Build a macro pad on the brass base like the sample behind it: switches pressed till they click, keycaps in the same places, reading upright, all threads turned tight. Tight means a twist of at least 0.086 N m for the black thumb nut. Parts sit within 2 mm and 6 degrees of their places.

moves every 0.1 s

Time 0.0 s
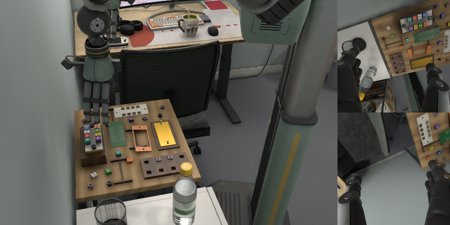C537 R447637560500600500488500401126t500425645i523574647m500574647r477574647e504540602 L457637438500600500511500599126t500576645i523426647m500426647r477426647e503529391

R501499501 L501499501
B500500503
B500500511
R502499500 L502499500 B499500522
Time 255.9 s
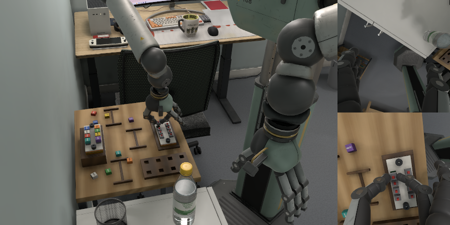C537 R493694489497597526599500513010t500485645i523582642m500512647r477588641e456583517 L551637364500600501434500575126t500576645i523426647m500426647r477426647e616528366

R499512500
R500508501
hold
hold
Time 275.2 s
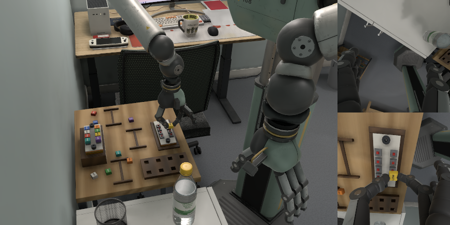C537 R504690482500600500592500539013t500483645i523582643m500514647r477582643e454582524 L551637364500600501434500575126t500576645i523426647m500426647r477426647e616528366

R500499500
hold
hold
hold
R499506502500499500500
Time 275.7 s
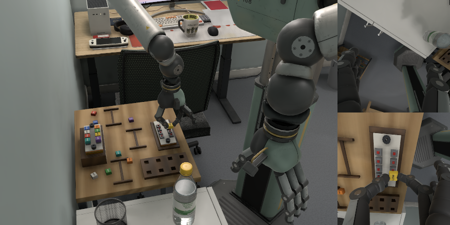C537 R504690482500600500592500539013t500483645i523582643m500514647r477582643e454582524 L551637364500600501434500575126t500576645i523426647m500426647r477426647e616528366

R499511502
R499510502
R500506501
R501503501499500501500
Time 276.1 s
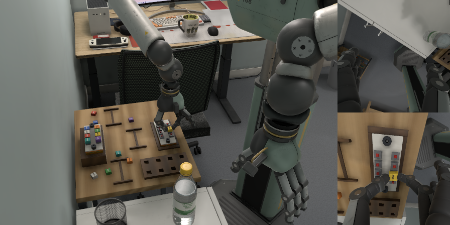C537 R503694482500600500592500539013t500483645i523582643m500514647r477582643e455584524 L551637364500600501434500575126t500576645i523426647m500426647r477426647e616528366

hold
R500500501500500500500
R500500500
hold
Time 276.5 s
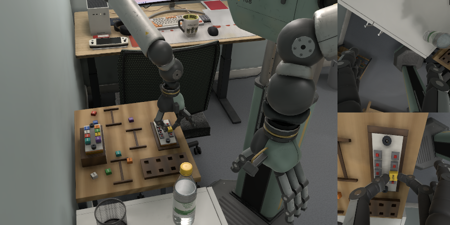C537 R503695482500600500592500540013t500483645i523582643m500514647r477582643e455585524 L551637364500600501434500575126t500576645i523426647m500426647r477426647e616528366

Rt500504499m500494498
Rt500501500m500498500
Rt500499500m500501500
hold
Rt500499500m500501500
Rt500498500
Rm500501500
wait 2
Rt500501500
hold
Ri500503499m500501500r500503499
Ri500511494r500511493
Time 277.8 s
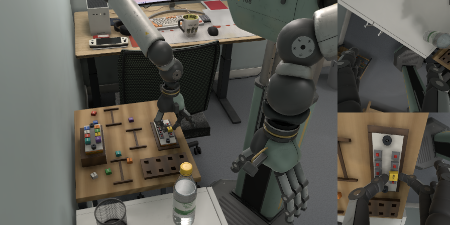C537 R503695482500600500592500539018t500481645i523583643m500517647r477583643e455585524 L551637364500600501434500575126t500576645i523426647m500426647r477426647e616528366

Rt500499500i500513492r500513491
Ri500513491r500513491
Ri500509493
Ri500507495r500506496
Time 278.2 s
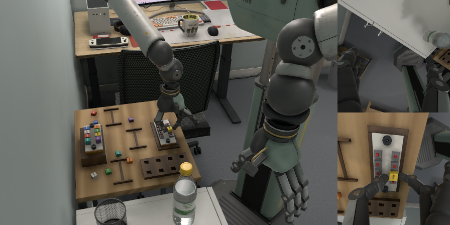C537 R503695482500600500592500539019t500481645i523597634m500517647r477598633e455585524 L551637364500600501434500575126t500576645i523426647m500426647r477426647e616528366

R501498501i500505496r500504497
R501490501r500503497
R499483500
R490484491r500501499
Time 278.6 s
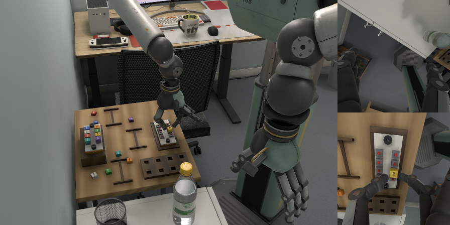C537 R503691482500600500592500539019t500480645i523602630m500517647r477600632e454582524 L551637364500600501434500575126t500576645i523426647m500426647r477426647e616528366

R480491482501501500500r500504496
R472497473504504501500r500504496e501490479
R467501468507507503500e504493467
R464502465507507503500r500504496e506496467
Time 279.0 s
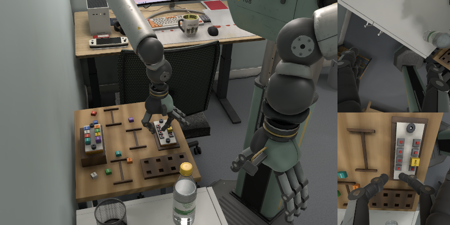C537 R492689471498600505594500534020t500480645i523602630m500517647r477599632e455579517 L551637364500600501434500575126t500576645i523426647m500426647r477426647e616528366

R465503465505506502500r500504496e508498468
R465503467505505502500
R465503468505505502500
R465503467505505502500
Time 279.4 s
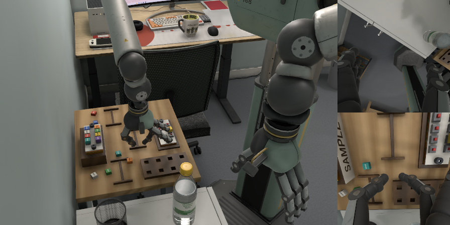C537 R476691456497599514596499526020t500480645i523602630m500517647r477599632e459578503 L551637364500600501434500575126t500576645i523426647m500426647r477426647e616528366

R465503466505505502500
R464503466505505502500
R465503468505505502500e532506452
R470502473503505501500e533507456
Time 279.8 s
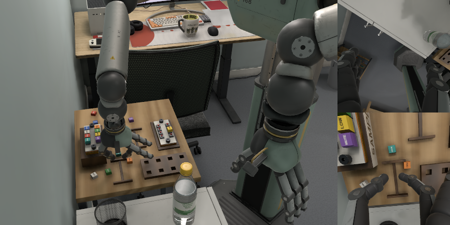C537 R461693441496597524598499519020t500480645i523602630m500517647r477599632e470581485 L551637364500600501434500575126t500576645i523426647m500426647r477426647e616528366

R478500479502503501500
R488499490501502501500
hold
hold
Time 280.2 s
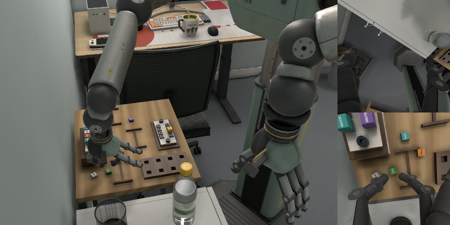C537 R455693435497597526599499516020t500480645i523602630m500517647r477599632e478583476 L551637364500600501434500575126t500576645i523426647m500426647r477426647e616528366

hold
hold
hold
R501499502
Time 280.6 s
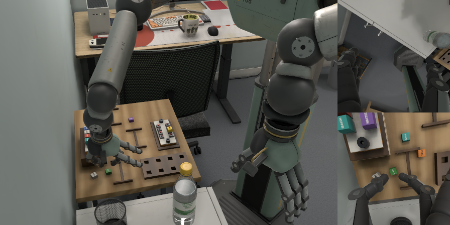C537 R455694435497597526599499515020t500480645i523602630m500517647r477599632e478583476 L551637364500600501434500575126t500576645i523426647m500426647r477426647e616528366

R501499503
hold
R500499503
hold
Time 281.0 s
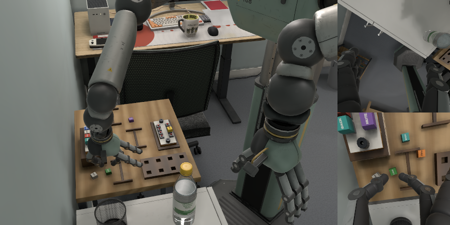C537 R455694436496597526599500515020t500480645i523602630m500517647r477599632e477583476 L551637364500600501434500575126t500576645i523426647m500426647r477426647e616528366

hold
R500507503500498501500t500497500m500503500
R500515504500497501500m500504500
R501517504
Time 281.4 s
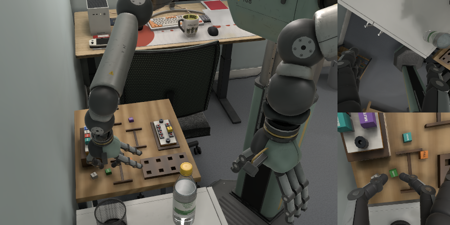C537 R455697436495597526598500518023t500479645i523602630m500519647r477599632e479585476 L551637364500600501434500575126t500576645i523426647m500426647r477426647e616528366

R500514503
R500510502
R501506502
hold
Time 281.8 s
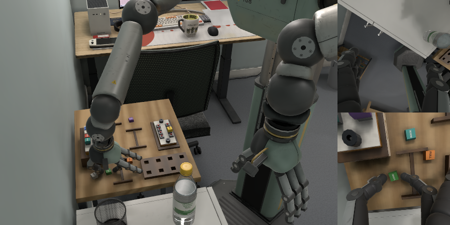C537 R454702436495597526598500518026t500477645i523602630m500521647r477599632e482589474 L551637364500600501434500575126t500576645i523426647m500426647r477426647e616528366

hold
hold
R501500503t500502500m500498500r500503497
R501499503t500505500m500495500
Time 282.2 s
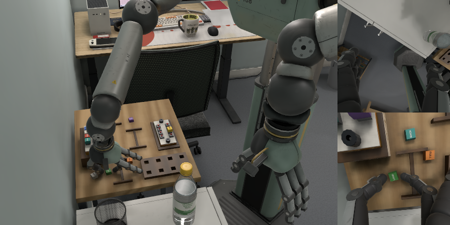C537 R455702436495597526598500518025t500478645i523602630m500520647r477599632e482589474 L551637364500600501434500575126t500576645i523426647m500426647r477426647e616528366

hold
R500499503t500505500m500495500
Rt500505500m500495500
Rt500505500m500495500
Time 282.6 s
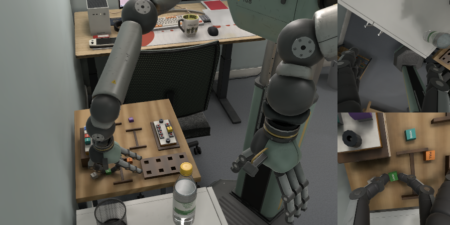C537 R454702436495597526598500518015t500483645i523602630m500515647r477599633e481589474 L551637364500600501434500575126t500576645i523426647m500426647r477426647e616528366

Rt500501500m500499500
Rt500503499m500494498r500503497
Rt500505497i500496503m500491496r500499500
Rt500505498i500493506r500497502
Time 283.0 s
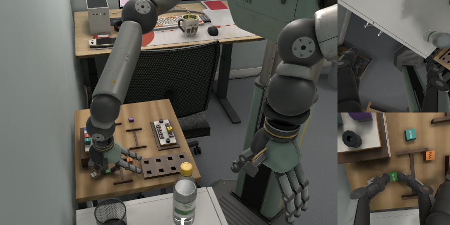C537 R454702436495597526598500518013t500483645i523600632m500514646r477596635e481589474 L551637364500600501434500575126t500576645i523426647m500426647r477426647e616528366

Rt500506498m500491497r500497503
Ri500494505m500493498r500498501
Rt500504499i500496503m500494498r500501499
Ri500499501m500495498
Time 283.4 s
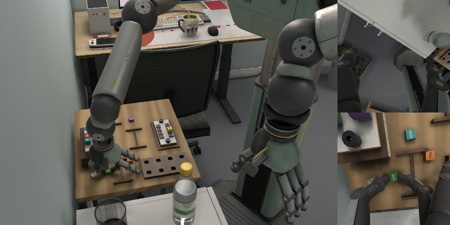C537 R454702436495597526598500518013t500484645i523593637m500514647r477593637e481589474 L551637364500600501434500575126t500576645i523426647m500426647r477426647e616528366

R501499503i500501499r500498501
Rr500498501
hold
hold
R501490503
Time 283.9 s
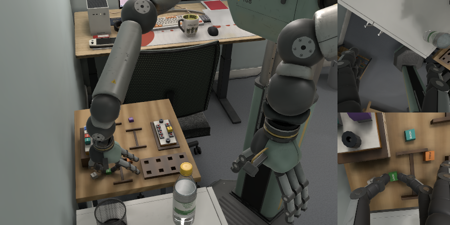C537 R455702436495597526598500518013t500484645i523592638m500514646r477591638e481589475 L551637364500600501434500575126t500576645i523426647m500426647r477426647e616528366

R503481505
R510482513
R520487523
R529491532500501500500
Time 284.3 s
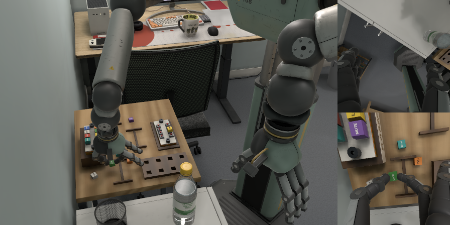C537 R459695441495597525598501518013t500484645i523592638m500514647r477591638e472582482 L551637364500600501434500575126t500576645i523426647m500426647r477426647e616528366

R535494536500503499500
R537496538
R536497538501502499500e486498525
R536497537501502500500e489498522
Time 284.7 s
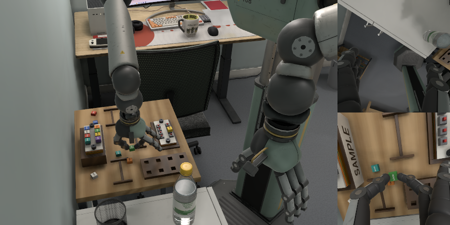C537 R474693457496597525599500515013t500484645i523592638m500514647r477591638e462580496 L551637364500600501434500575126t500576645i523426647m500426647r477426647e616528366

R536497537500502500500e491501520
R536497537500502499500e493497515
R536497539501502499500e495493509
R536496538e495496510
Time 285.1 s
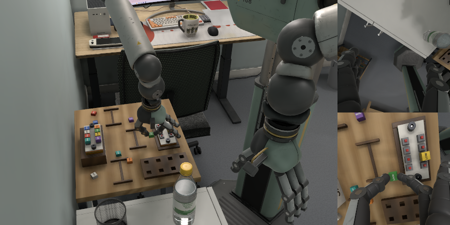C537 R489692473497597526599500512013t500484645i523592638m500514647r477591638e459578503 L551637364500600501434500575126t500576645i523426647m500426647r477426647e616528366

R534496536500502500500e497505511
R529497531e498506509
R522498523500501499500
R512499514
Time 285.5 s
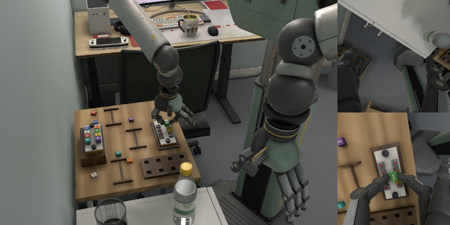C537 R502690486497597525600500510013t500484645i523592638m500514647r477591638e458580507 L551637364500600501434500575126t500576645i523426647m500426647r477426647e616528366

hold
hold
hold
hold
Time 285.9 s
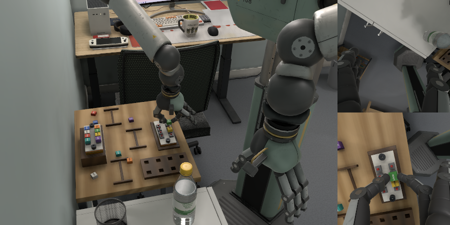C537 R503690487498597525600500510013t500484645i523592638m500514647r477591638e458580508 L551637364500600501434500575126t500576645i523426647m500426647r477426647e616528366

hold
R501500500
hold
hold
hold
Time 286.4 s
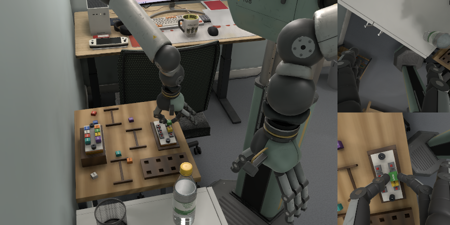C537 R503690487498597526600500510013t500484645i523592638m500514647r477591638e458581507 L551637364500600501434500575126t500576645i523426647m500426647r477426647e616528366

R499506500
R499511500501501501500
R499510501
R500506501
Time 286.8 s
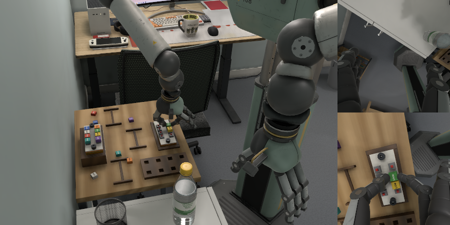C537 R502694486497596527600500509013t500484645i523592638m500514647r477591638e459583506 L551637364500600501434500575126t500576645i523426647m500426647r477426647e616528366

R500503501
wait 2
Rt500502499i500502498m500497499
Rt500499500i500501500m500499500
Rm500501500
